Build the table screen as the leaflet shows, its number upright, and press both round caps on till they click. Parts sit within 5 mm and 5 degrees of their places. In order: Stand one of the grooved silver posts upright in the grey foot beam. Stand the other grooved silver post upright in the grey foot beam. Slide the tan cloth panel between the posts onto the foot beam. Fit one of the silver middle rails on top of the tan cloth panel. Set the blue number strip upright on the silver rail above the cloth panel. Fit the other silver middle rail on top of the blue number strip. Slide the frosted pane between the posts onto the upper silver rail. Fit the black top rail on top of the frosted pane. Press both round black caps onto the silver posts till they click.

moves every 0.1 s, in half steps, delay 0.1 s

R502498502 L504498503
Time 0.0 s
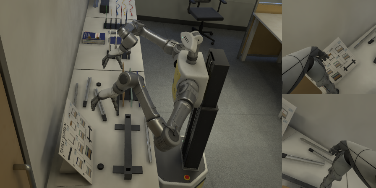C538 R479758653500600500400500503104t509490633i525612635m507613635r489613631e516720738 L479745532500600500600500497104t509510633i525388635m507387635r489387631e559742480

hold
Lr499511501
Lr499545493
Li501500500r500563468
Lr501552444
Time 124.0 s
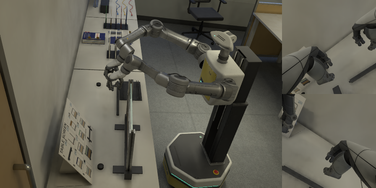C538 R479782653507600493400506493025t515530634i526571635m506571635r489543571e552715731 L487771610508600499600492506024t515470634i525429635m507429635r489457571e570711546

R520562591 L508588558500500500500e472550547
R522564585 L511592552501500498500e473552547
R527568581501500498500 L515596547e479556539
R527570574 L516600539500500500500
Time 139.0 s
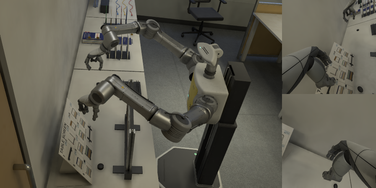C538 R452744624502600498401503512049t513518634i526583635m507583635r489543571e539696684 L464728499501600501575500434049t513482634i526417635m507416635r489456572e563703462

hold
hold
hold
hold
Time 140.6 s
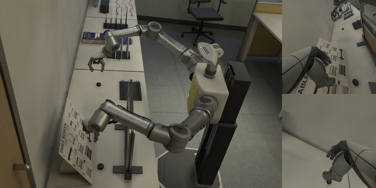C538 R451772660502600500401502511049t513518634i526583635m507583635r489543571e547712709 L468765494501600503550502414049t513482634i526417635m507416635r489456572e563718456

R498572585 L520594504504528501500e481544502
R498572583 L521594506502528500500e483550503
R498576581 L523596509502528502500e481548504
R497580577502500500500 L522596510502528502500e478548508
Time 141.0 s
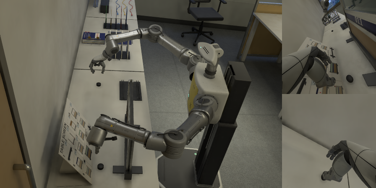C538 R450788678503600501401503510049t513518634i526583635m507583635r489543571e551721716 L471787494501600505531505405049t513482634i526417635m507416635r489456572e561727455

R497588567 L522598510502528500500e477552512
R497592556 L522596512502526500500e473556513
R499588538 L517586509502522500500e474546517
R502578521502498500500 L511570506502516500500e476540518
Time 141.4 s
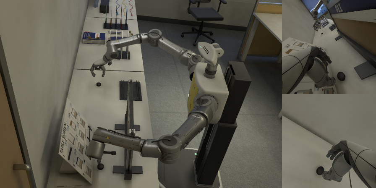C538 R449807692503600502401503510049t513518634i526583635m507583635r489543571e551733718 L476808497501600507511507401049t513482634i526417635m507416635r489456572e557738457

R502552509 L506546503500508500500e481528515
R504530503 L504526501e488520510
L502508500
hold
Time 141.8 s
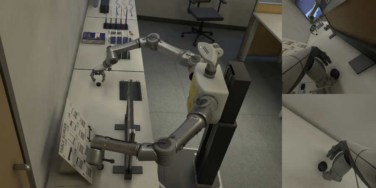C538 R449818694503600502400503509049t513518634i526583635m507583635r489543571e550737718 L476817497502600507505507400049t513482634i526417635m507416635r489456572e555741459

R502498500 L502498500
hold
hold
hold
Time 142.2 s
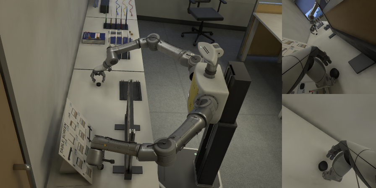C538 R449818694503600502400503509049t513518634i526583635m507583635r489543571e550737718 L476818497502600507506507400049t513482634i526417635m507416635r489456572e555741459

R502496498 L502498500
R501496496 L500498500
hold
L502498500
hold
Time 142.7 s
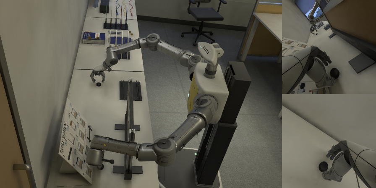C538 R448818693503600502400503509049t513518634i526583635m507583635r489543571e550737717 L476818497502600507506507400049t513482634i526417635m507416635r489456572e555742459

hold
R504512501 L504512501
R506528501498502500500t500502500i500498500m500498500 L504526499500500502500t500499500i500502500m500502500
R504530501t501506500i500495500m500495500 L504528501t501495500i500505500m500505500
R502522500t501509500i500492500m500492500 L502522500t501492501i500508500m500508500
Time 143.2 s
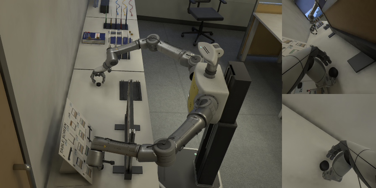C538 R449822694503600502401503510047t513519634i526582635m507582635r489543571e549739717 L477822497501600507506507400048t513481634i526418635m507417635r489456572e555744459

R504512501t502510500i500490500m500490500 Lt502490501i500510500m500510500
Rt502510500i500489500m500489500 L502502500t502490500i500511500m500511500
Rt501506500m500489500 Lt502490500i500511500m500511500
Rt500503499i499499499m500499499 Lt500495498i500501499m500501499
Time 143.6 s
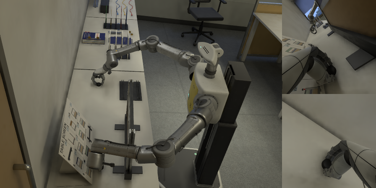C538 R449824694503600502401503510029t515527635i527573636m507572636r489543571e549740717 L476824497501600507505507400030t514474635i526428636m507427636r489456572e555745459

Rt501513496i498497498m500497497r500500498 Lt501486496i499503498m499503497r500500497
Rt502522493i498493497m499494496r500500497 Lt502477493i498506497m499507496
Rt502521494i499490498m499492497r500500497 Lt502478494i498510497m499510496r500500497
Rt502520494i499488497m500490496r500500497 Lt502479494i498512497m500511496r500500497
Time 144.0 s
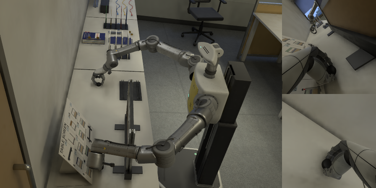C538 R449824694503600502401503510028t515529634i526573635m507572635r489543568e549740717 L476824497501600507506507400028t515471634i526427635m507427635r489456569e555745459

Rt501519494r500500497 Lt502480494r500500497
Rt501520495r500500497 Lt502479494r500500497
Rt501520494m499491497r500501497 Lt502479494r500499497
Rt501520494r500501497 Lt501479494r500499497
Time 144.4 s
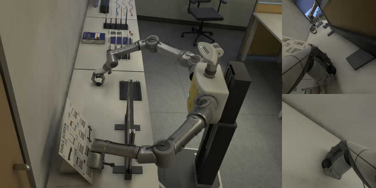C538 R449824694503600502401503510027t515529634i526573635m507572635r489544565e549740717 L476824497501600507506507400028t515471634i526427635m507427635r489456565e555745459

R502494498t501520494r500501497 L502494500t501479494r500499497
R502480498t501520494 L502478500t501479494r500499497
R502460498t501520494r500501498 L504460501t501479494
R507438495t501520494 L504446499t501479494r500499499
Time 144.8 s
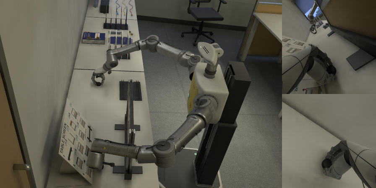C538 R449822693503600502401503510027t515529634i526573635m506572635r489545561e550738717 L476821497501600507506507400028t515472634i526428635m507427635r489455561e556743458

R511420488500498500500t501520494r500502499 L504438499t501479494r500499499
R520410471t501520494 L507420497t501479494e505460497
R529406457500496500500t501520494 L511404496t501479494e509454494
R537408444t501520494 L515396495t501479494e514454492
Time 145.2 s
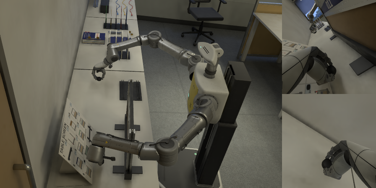C538 R452805689503600502400503509027t515529634i526573635m506571635r489547560e553727720 L477806496501600507506507400028t515472634i526428635m507427635r489454560e559734456

R541412437500496500500t501520494 L517394495t501479494e518456493
R544418431t501520494 L520394494t501479494e515456495
R547426428500498498500t501520494 L520398492t501479494
R547428426500496498500t501520494 L522402492500498498500t501479494
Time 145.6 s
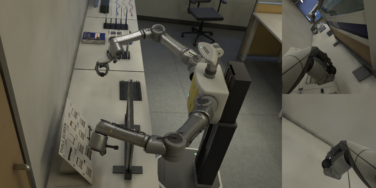C538 R460786675502600502400502507027t515529634i526573635m506571635r489547560e556716720 L481784495501600507506507400028t515472634i526428635m507427635r489454560e564724454

R548430424t501520494e500452482 L524406492t501479494
R550432422t501520494e496456479 L526410493t501479494
R550434420498496498500t501520494e492462476 L528414491t501479494
R551436418t501520494 L530418492t501479494
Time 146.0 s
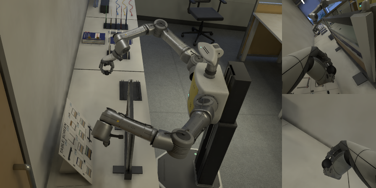C538 R470772659502600502400502505027t515529634i526573635m506571635r489547560e557706717 L486764493501600507507507400028t515472634i526428635m507427635r489454560e570717452

R551438418500496498500t501520494 L530422494t501479494
R551438418t501520494 L532426492t501479494
R551438418t501520494 L532428492t500479494
R553440419500496500500t500520494m500492498 L534434492t500479494
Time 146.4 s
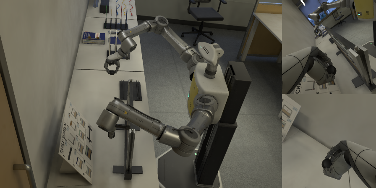C538 R481758641502600502400502503027t515529634i526573635m506571635r489547560e555697710 L492747491501600507507507400028t515472634i526428635m507427635r489454560e575712451

R553442419t500520494 L536438495t500479494
R551442418498496498500t500520494 L538444493500498500500t500479494e519478498
R551442418t500520494 L538448493t500479494
R553442419500498500500t500520494e489456441 L540452494t500479494
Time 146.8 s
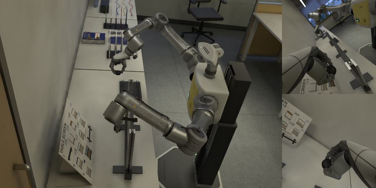C538 R492746622502600502400502500027t515529634i526573635m507572635r489547560e552689700 L500735488501600507507507401028t515472634i526428635m507427635r489454560e581708450

R553442419500496500500t500520494e492454437 L542458492t500479494
R553442419t500520494 L544464492t500479494
R551444418500496500500t500520494 L544470494t500479494
R547450424t500520494 L544478494t500479494
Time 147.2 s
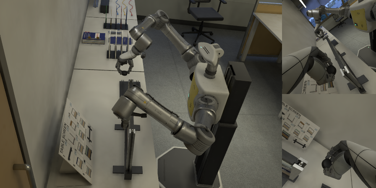C538 R503733604502600502400502498027t515529634i526573635m507572635r489547560e551679686 L508727486501600507507507401028t515472634i526428635m507427635r489454560e588706448

R542458431498496500500t500520494 L540488494t500479494
R532478453t500520494 L531502498500498498500t500479494
R519498475t500520494 L518516500t500479494
R508512491t500520494 L507520503500500500500t500479494
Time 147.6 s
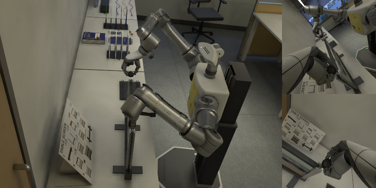C538 R511727591502600502400502496027t515529634i526573635m507572635r489547560e551675677 L516726485501600507508507401028t515472634i526428635m507427635r489454560e594706446

R502518500t500520494 L504518503t500479494
R502512502t500520494 L504510503t500479494
R504502503t500520494 Lt500479494
Rt500520494 Lt500479494
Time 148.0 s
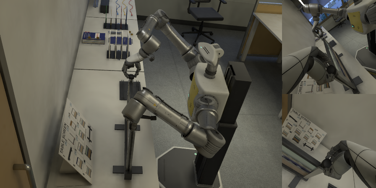C538 R511730590502600502400503496027t515529634i526573635m507572635r489547560e550676677 L516729485501600507508507401028t515472634i526428635m507427635r489454560e595707446

Rt500520494 L502498502t499479494
Rt500520494 Lt499479494
Rt500520494 L502498502t499479494
R501500504t500520494i498489497 Lt499479494
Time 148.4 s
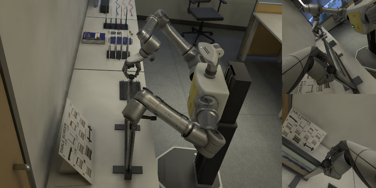C538 R511730590502600502400502496027t515529634i526573635m507572635r489547560e550676677 L516729485501600507508507401028t515472634i526428635m507427635r489454560e595707446

Rt500520494 L503498505t499479494
Rt500520494 Lt499479494
Rt500520494 L502498502t499479494
Rt499520494 Lt499479494
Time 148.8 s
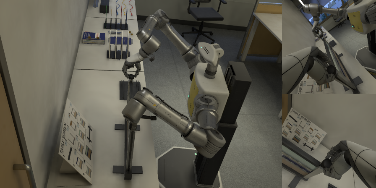C538 R511730590502600502400502496027t515529634i526573635m507572635r489547560e550676677 L516729485501600507508507401028t515472634i526428635m507427635r489454560e595707446

Rt499520494 Lt499479494
R504500503500500498500t499520494 Lt499479494
R504502503t499520494 L504500503t499479494
R502504502501500496500t499520494 L502502502498500502500t499479494
R502504502503500496500t499520494 L502504502t499480494
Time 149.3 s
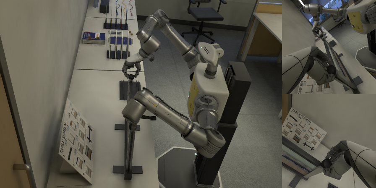C538 R511730590504600502400504496027t515529634i526573635m507572635r489547560e549676677 L516730485501600507508507401028t515472634i526428635m507427635r489454560e595707446

R501504504503500496500t499520494 L502504502498500500500t499480494
R502506502501500496500t499520494 L502504502498500500500t499479494
R504510503t499520494 L504508503t499479494
R504514503t499520494 L504512503t499479494
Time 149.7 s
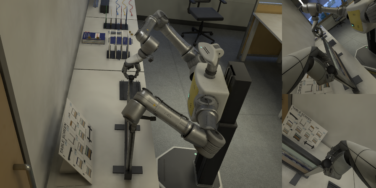C538 R511732591507600504400507496027t515529634i526573635m507572635r489547560e548677676 L516731485501600506508505400028t515472634i526428635m507427635r489454560e596707446

R502512502t499520494 L504512503t499479494
R502510502t499520494 L502508502t499479494
Rt499520494 L502504502t498480494
Rt499520494 Lt498480494m500510497
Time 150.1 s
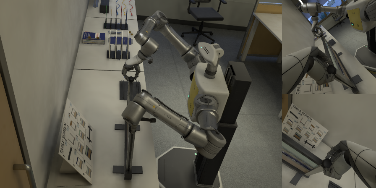C538 R511735591507600504400507496027t515529634i526573635m507572635r489547560e548678677 L516734485501600505508505400028t515472634i526428635m507427635r489454560e596707446

Rt499520494 Lt498479494
Rt499520494 Lt498479494
Rt499520494 Lt498479494
R502504502t501532488i497483495m500486494r500499501 L502502502t500467488i498518494m499516493r500500501
